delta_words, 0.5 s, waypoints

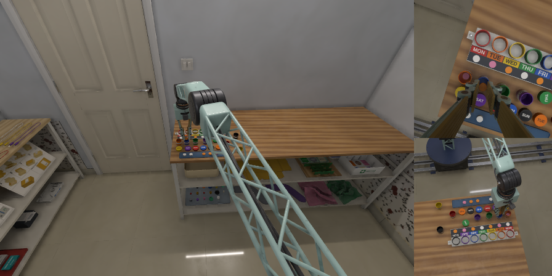R -145 796 1020, 0 100 1, 97 0 26, 21. Camera 870, 0 62 78, 100 0 0

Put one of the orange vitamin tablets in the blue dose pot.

R left 1 down 5 away 2 tipaway 1 close 4
